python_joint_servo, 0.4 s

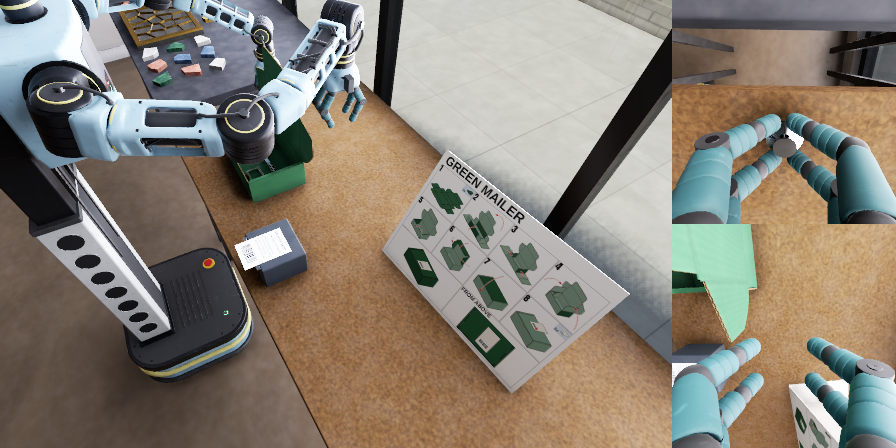R joints 80 28 -66 68 75 -105 37, 574 -190 1038, -4 0 -100, 100 0 -4, 40, tips 18 -28 131, 19 28 131, -19 28 131, -19 -28 131. L joints 78 37 -112 60 -84 61 27, 557 302 803, 0 0 -100, 100 7 0, 3, tips 20 9 129, 19 -10 130, -19 -10 129, -19 11 130. Torso joints 740. Base. Camera 224 -892 1629, 27 55 -79, 90 -44 -1
right.servo_j([1.390, 0.490, -1.150, 1.186, 1.311, -1.841, 0.637])
right.gripper.move(0.040)
right.move_thumb(0.018, -0.028, 0.131)
right.move_index(0.019, 0.028, 0.131)
right.move_middle(-0.019, 0.028, 0.131)
right.move_ring(-0.019, -0.028, 0.131)
left.servo_j([1.368, 0.644, -1.946, 1.045, -1.462, 1.060, 0.478])
left.gripper.move(0.003)
left.move_thumb(0.020, 0.009, 0.129)
left.move_index(0.019, -0.010, 0.130)
left.move_middle(-0.019, -0.010, 0.129)
left.move_ring(-0.019, 0.011, 0.130)
torso.move(0.740)
base.move(0.000, 0.000, 0.000)

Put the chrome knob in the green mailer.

right.servo_j([1.385, 0.495, -1.150, 1.195, 1.311, -1.838, 0.641])
left.servo_j([1.567, 0.877, -2.001, 1.560, -1.575, 1.135, 0.530])
left.gripper.move(0.000)
left.move_thumb(0.019, 0.001, 0.126)
left.move_index(0.019, 0.003, 0.123)
left.move_middle(-0.019, 0.003, 0.123)
left.move_ring(-0.019, -0.004, 0.123)
torso.move(0.742)
